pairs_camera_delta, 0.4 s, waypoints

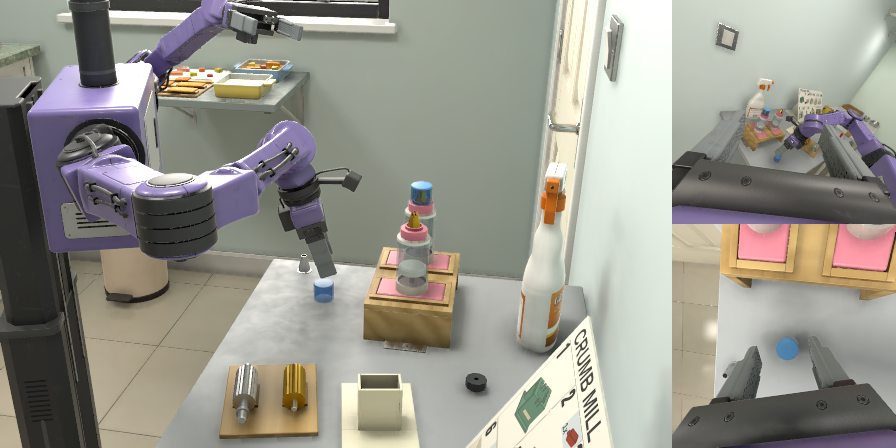R -19 60 1315, 29 84 45, 10 44 -89, 60. L -118 -375 1493, 58 39 -72, -79 4 -61, 94. Base. Camera 662, 0 -91 -40

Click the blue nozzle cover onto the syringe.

R: position x=-1 y=+18 z=+9 rotation rx=-2.5 ry=-9.3 rz=-6.3 | L: position x=+0 y=+0 z=+0 | base forward=+0 left=+0 turn_left=+0.0
